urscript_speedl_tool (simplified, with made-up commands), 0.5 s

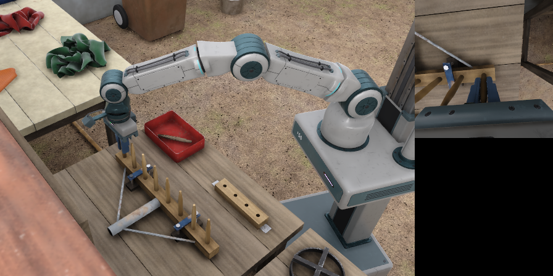R -217 880 862, 0 100 0, -65 0 76, 11. Camera 963, 3 69 72, 100 -4 0

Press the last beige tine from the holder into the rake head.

speedl(in_tool([0.000, 0.000, -0.016, 0.00, -0.01, 0.00]), a=5)
rq_move(185)
